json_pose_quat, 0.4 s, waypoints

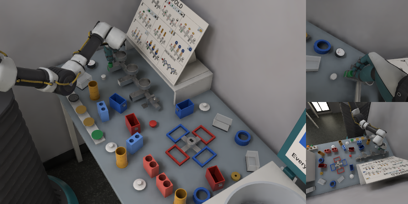R 608 -273 84, 1 0 -100, 77 64 1, 0, tips 17 43 124, 24 54 125, 6 49 124, -10 41 61, -21 40 55. Base. Camera -514 -887 1186, 63 23 -74, 34 -94 0
{"arm": {"position": [0.608, -0.273, 0.084], "rotation": [0.005, 0.422, 0.906, 0.001], "gripper": 0.000, "thumb": [0.017, 0.043, 0.124], "index": [0.024, 0.054, 0.125], "middle": [0.006, 0.049, 0.124], "ring": [-0.010, 0.041, 0.061], "little": [-0.021, 0.040, 0.055]}, "base": [0.000, 0.000, 0.000]}

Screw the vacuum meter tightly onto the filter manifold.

{"arm": {"position": [0.608, -0.249, 0.100], "gripper": 0.054, "thumb": [0.015, 0.012, 0.124], "index": [0.024, 0.081, 0.126], "middle": [0.006, 0.082, 0.125], "ring": [-0.010, 0.039, 0.065], "little": [-0.021, 0.039, 0.059]}}
